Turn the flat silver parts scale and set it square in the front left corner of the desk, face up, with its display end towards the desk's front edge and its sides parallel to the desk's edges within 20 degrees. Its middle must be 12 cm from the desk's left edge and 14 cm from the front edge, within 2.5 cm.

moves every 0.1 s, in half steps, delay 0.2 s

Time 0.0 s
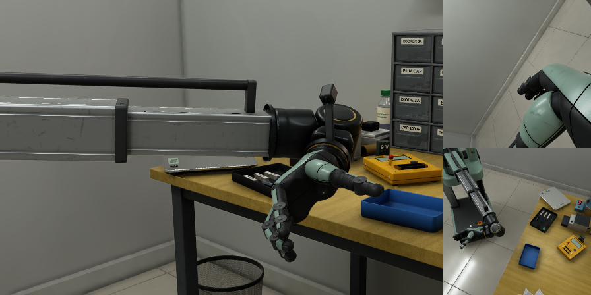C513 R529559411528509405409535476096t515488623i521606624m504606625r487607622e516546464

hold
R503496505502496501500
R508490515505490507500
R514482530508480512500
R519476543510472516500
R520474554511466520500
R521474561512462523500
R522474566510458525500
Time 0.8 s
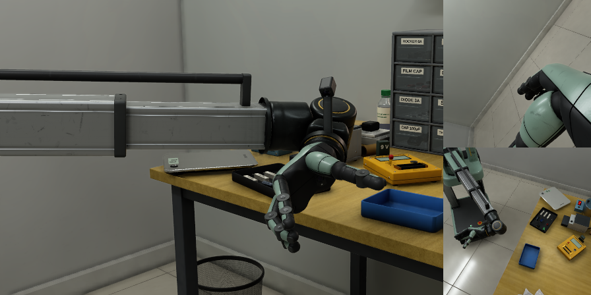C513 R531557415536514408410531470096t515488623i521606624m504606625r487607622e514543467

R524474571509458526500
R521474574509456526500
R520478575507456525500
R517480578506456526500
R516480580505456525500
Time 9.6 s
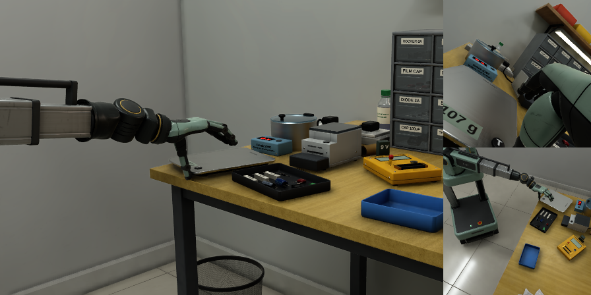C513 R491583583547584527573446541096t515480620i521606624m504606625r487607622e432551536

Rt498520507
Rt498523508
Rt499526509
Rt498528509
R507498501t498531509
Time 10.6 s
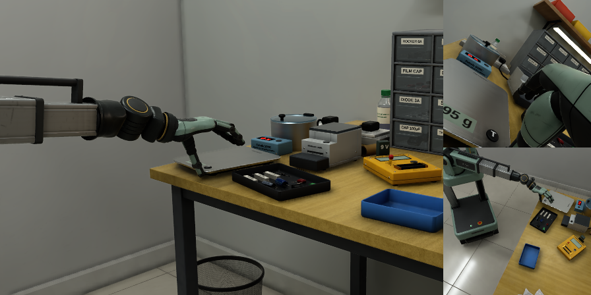C513 R494582580547585525574447540090t512501626i521606624m504606625r487607622e435550535

R485398487t501483497
R489396491t501477496
R495404493t501480496
R497424495
R500442497t500496499
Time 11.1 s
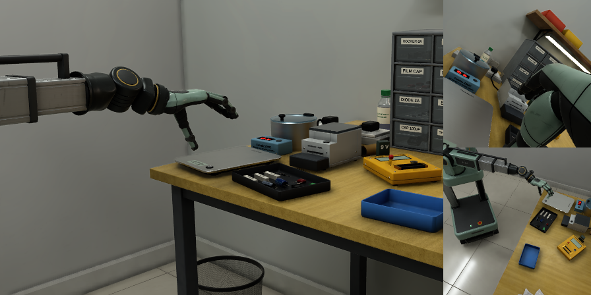C513 R491565578548584525574446540096t515495625i521606624m504606625r487607622e431537533

R500466497
hold
hold
hold
hold
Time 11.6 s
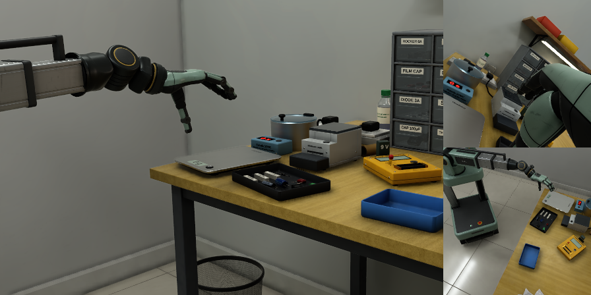C513 R490556578548584525574446540096t515488623i521606624m504606625r487607622e431528532

hold
hold
hold
hold
hold
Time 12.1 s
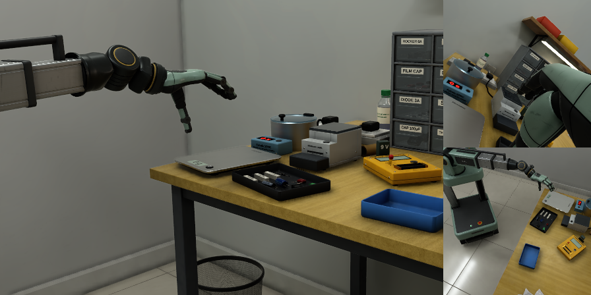C513 R490556578548584525574446540096t515488623i521606624m504606625r487607622e431528532

hold
hold
hold
hold
hold
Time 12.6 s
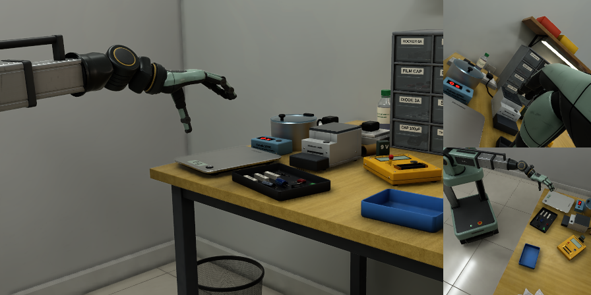C513 R490556578548584525574446539096t515488623i521606624m504606625r487607622e431528532

done
